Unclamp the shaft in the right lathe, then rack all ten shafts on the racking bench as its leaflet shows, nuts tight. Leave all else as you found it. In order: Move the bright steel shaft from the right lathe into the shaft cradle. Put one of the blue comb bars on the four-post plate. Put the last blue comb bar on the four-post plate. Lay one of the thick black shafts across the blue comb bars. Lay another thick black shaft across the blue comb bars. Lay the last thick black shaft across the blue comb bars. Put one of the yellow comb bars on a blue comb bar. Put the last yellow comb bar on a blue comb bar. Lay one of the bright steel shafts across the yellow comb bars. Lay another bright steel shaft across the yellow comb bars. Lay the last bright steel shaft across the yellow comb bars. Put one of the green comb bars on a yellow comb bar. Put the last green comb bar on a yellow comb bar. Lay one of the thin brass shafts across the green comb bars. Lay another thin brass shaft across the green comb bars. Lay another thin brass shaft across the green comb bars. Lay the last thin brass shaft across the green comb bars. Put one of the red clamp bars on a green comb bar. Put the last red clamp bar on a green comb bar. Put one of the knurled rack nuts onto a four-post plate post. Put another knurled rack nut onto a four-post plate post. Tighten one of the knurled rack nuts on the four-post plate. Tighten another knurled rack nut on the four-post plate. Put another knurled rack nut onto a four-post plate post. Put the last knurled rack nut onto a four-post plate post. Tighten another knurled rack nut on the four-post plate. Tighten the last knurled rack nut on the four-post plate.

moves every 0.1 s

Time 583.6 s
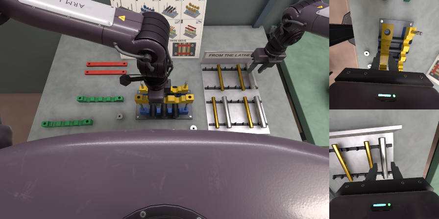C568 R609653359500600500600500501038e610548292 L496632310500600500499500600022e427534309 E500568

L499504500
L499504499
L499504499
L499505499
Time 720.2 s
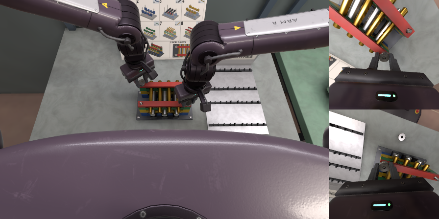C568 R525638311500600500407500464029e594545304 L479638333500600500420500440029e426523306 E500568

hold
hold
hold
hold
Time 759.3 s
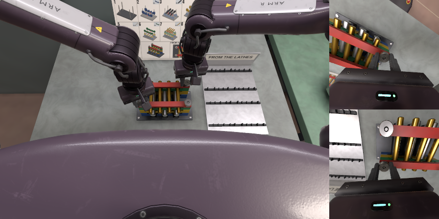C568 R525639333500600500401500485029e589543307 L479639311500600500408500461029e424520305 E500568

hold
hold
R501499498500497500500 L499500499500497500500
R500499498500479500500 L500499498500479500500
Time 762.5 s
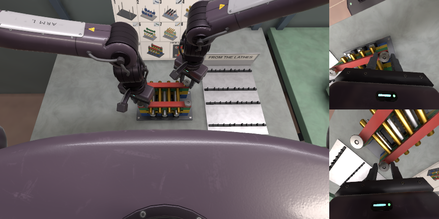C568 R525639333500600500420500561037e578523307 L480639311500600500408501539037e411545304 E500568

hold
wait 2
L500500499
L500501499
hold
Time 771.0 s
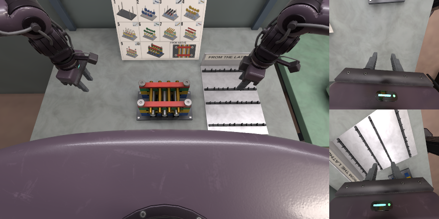C568 R576629327500600500463500407040e622532276 L428630326500600500487500401040e383532275 E500568

done
